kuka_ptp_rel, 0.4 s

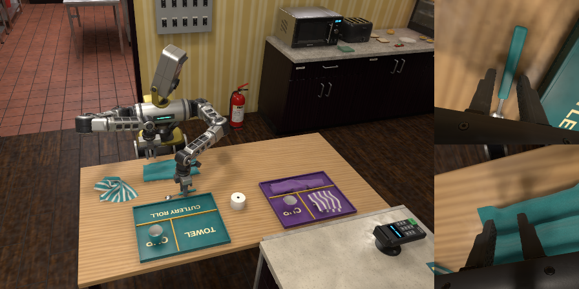R joints 117 37 -99 137 -69 80 -83, 258 -101 62, 0 0 -100, 0 100 0, 28. L joints 100 9 -103 68 104 -84 -25, 513 19 15, 0 0 -100, 99 13 0, 28. Torso joints 289. Base. Camera 1707 -229 1178, -77 26 -58, 29 95 4

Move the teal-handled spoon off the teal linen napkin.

L: PTP_REL {A1 -0.11, A2 -0.04, A3 -0.01, A4 -0.06, A5 -0.06, A6 0.06, A7 0.01}
L: GRIP(22.9)
